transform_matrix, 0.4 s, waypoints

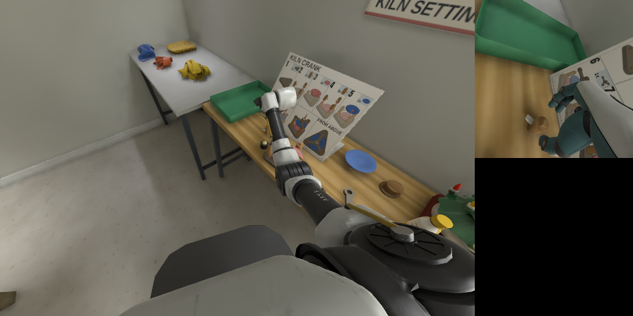R 642 -359 81, -1 0 -100, 97 -26 -1, 48, tips 15 15 124, 24 78 126, 6 78 125, -10 40 66, -21 39 59. Base. Camera 66 -24 615, 58 -16 -79, -27 -96 0
matrix: 0.262 0.965 -0.010 0.642 0.965 -0.262 -0.002 -0.359 -0.004 -0.009 -1.000 0.081; gripper: 0.048; thumb: 0.015 0.015 0.124; index: 0.024 0.078 0.126; middle: 0.006 0.078 0.125; ring: -0.010 0.040 0.066; little: -0.021 0.039 0.059
base: 0.000 0.000 0.000

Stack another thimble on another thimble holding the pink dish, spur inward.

matrix: 0.268 0.964 -0.004 0.642 0.964 -0.268 0.000 -0.360 -0.001 -0.004 -1.000 0.079
